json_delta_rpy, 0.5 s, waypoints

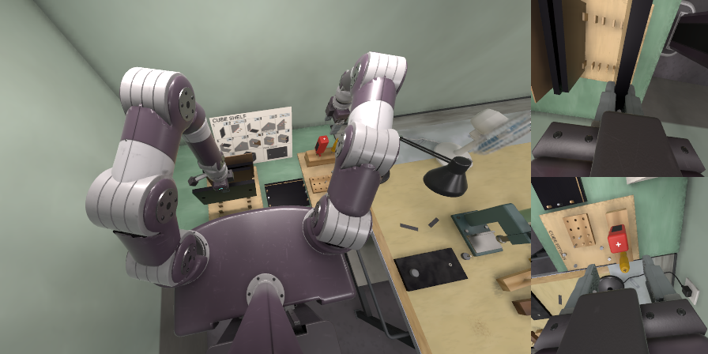R 507 -397 1139, 1 0 -100, 100 0 1, 66. L 315 94 1098, 0 0 -100, -100 0 0, 16. Base. Camera 3 -13 1829, 41 -7 -91, -18 -98 0

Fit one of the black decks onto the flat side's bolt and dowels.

{"right": {"position": {"x": 0.1, "y": 0.1, "z": 0.1}, "rotation": {"roll": -0.2, "pitch": 0.3, "yaw": 0.0}}, "left": {"position": {"x": 1.0, "y": 0.3, "z": 37.4}, "rotation": {"roll": 0.2, "pitch": 0.0, "yaw": 0.5}, "grip": 0.00}, "base": {"forward": -0.2, "left": 0.1, "turn_left": 0.0}}
